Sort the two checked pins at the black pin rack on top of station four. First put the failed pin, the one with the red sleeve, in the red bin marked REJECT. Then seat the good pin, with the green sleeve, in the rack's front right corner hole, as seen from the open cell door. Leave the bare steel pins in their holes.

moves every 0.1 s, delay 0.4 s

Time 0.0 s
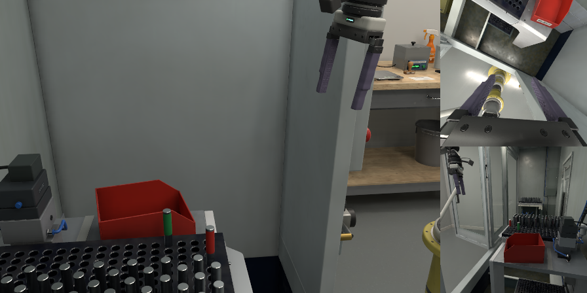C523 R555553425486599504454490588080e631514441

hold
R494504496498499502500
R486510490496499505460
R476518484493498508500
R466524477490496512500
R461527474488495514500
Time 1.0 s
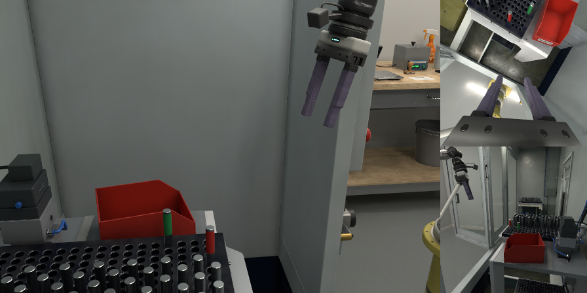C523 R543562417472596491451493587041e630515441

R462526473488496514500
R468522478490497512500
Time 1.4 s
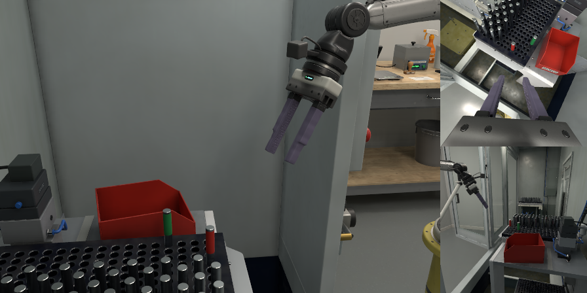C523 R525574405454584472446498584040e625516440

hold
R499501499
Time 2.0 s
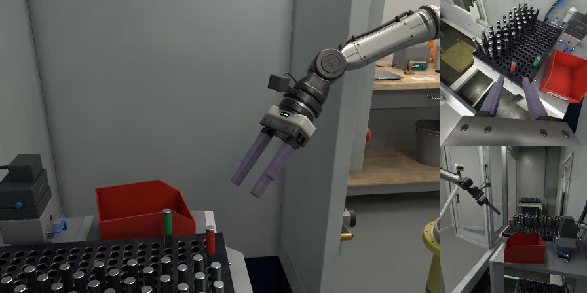C523 R512583396443571459442499581040e616520438

R485519487499500500500
R479525483
R477528481
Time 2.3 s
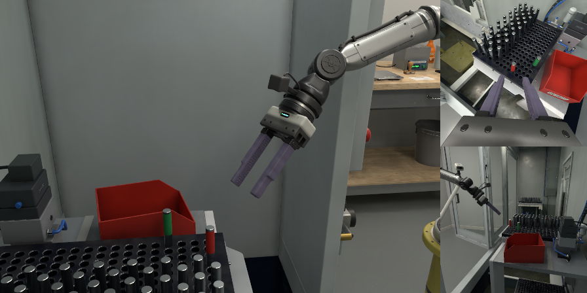C523 R512583396443571459442499581040e616520438

R477527481
R480524484
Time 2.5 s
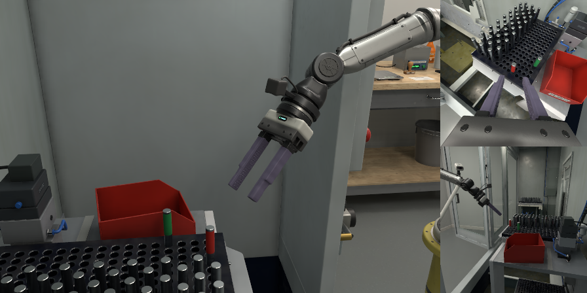C523 R510585395443571459442500581040e614520437

R484519487
R488514491
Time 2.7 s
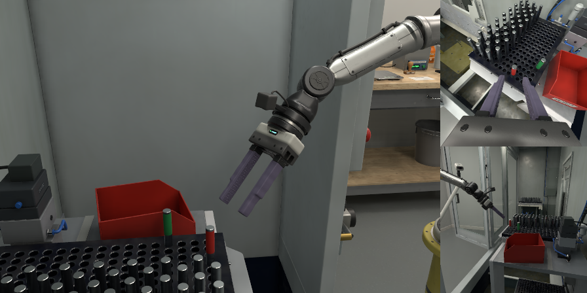C523 R505591391443571459442500581040e608523435

R491511494
R494506496
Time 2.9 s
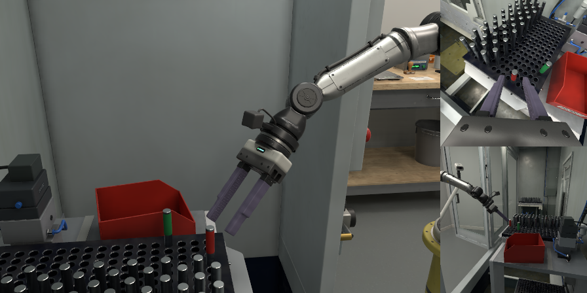C523 R500597387443571459442500581040e602527432

hold
hold
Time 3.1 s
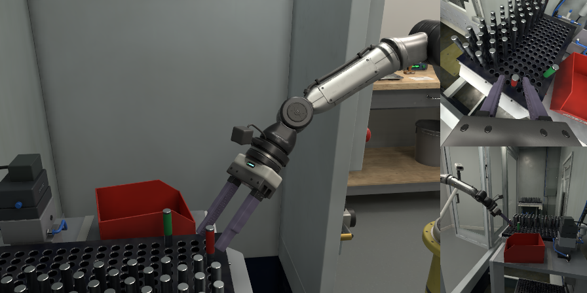C523 R496601384443571459442500581040e597530430

R500500500499499500460
hold
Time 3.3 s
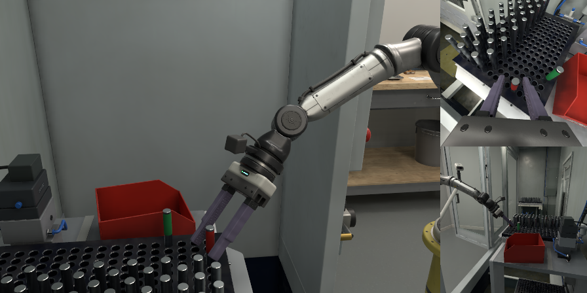C523 R494604383443571459442500581040e595531429

R500500500500500500500
hold
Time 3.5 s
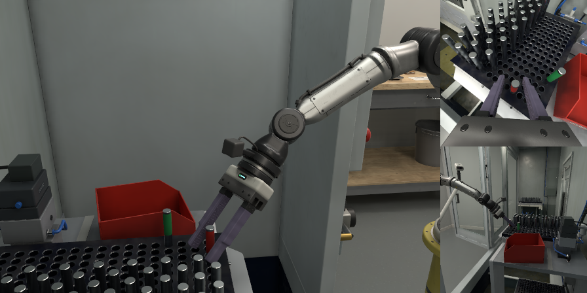C523 R494605382443571459442500581040e594532429

hold
hold
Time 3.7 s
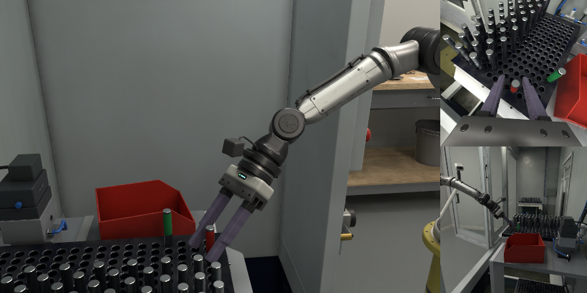C523 R494605382443571458441501581032e594532429

hold
hold
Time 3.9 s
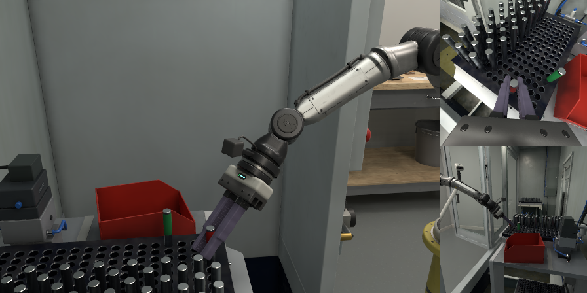C523 R494605383443571458441501581014e594532429

R501495499
R501491500
R501484500
R500478501500501500500
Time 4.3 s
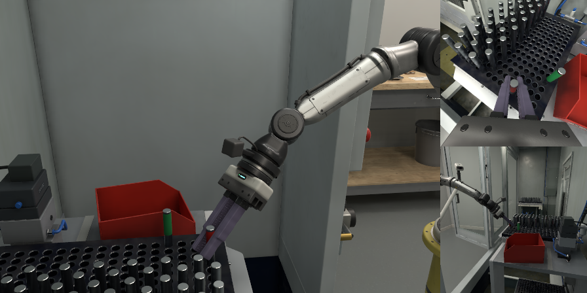C523 R494605383443571458442500581013e594532429

R496471506500503500500
R489468514500506500500
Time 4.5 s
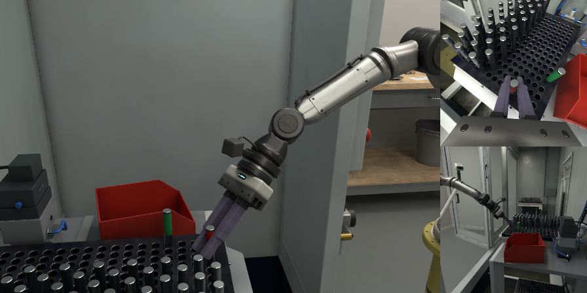C523 R494604383443571458441500581013e594532429

R480478526500508500500
R472492536500508500500
